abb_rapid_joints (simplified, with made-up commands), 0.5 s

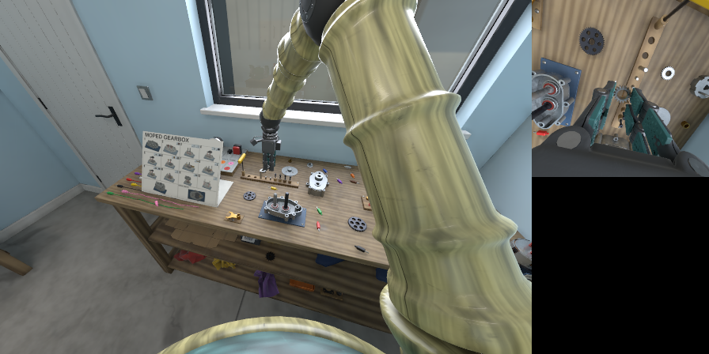R joints 138 -7 4 89 4 -47 115, 830 -116 139, 2 0 -100, 94 -33 2, 27. Torso joints 618. Base. Camera 136 -11 619, 78 -10 -62, -13 -99 0
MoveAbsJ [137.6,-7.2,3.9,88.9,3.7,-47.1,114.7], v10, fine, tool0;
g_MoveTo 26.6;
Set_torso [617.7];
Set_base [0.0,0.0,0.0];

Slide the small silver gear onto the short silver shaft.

MoveAbsJ [149.3,-7.6,5.9,108.1,5.1,-40.0,116.1], v300, fine, tool0;
g_MoveTo 0.0;
Set_base [0.2,0.0,0.0];
